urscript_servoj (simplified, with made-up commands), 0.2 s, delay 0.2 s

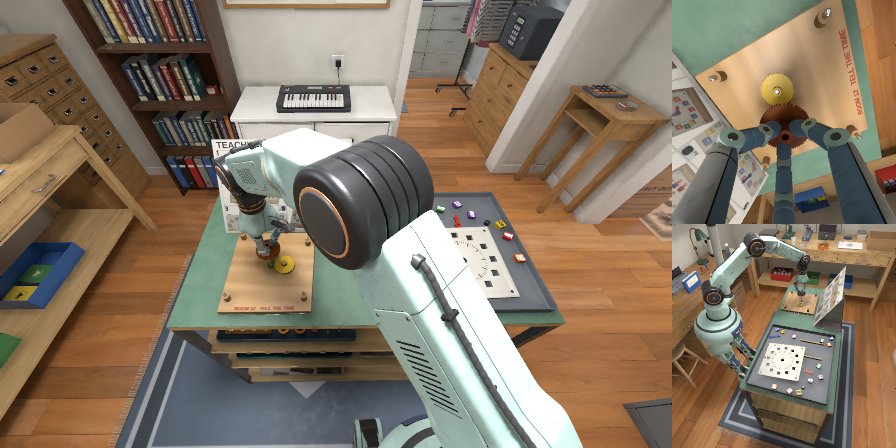R joints -41 43 73 -5 60 -82, 456 395 127, -1 -1 -100, -57 82 -1, 12, tips 0 -13 147, 13 8 147, -12 7 146. Torso joints 304. Base. Head 0 50. Camera 47 211 702, 64 0 -77, 0 -100 0
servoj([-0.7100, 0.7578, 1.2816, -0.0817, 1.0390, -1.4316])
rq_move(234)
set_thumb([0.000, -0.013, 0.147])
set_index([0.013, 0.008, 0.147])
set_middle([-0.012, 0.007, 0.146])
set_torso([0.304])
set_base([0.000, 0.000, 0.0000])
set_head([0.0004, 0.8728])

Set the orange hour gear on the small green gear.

servoj([-0.7168, 0.7814, 1.2798, -0.0779, 1.0117, -1.4280])
rq_move(255)
set_thumb([0.000, -0.005, 0.143])
set_index([0.002, 0.000, 0.140])
set_middle([-0.002, 0.003, 0.141])
set_head([0.0016, 0.8731])
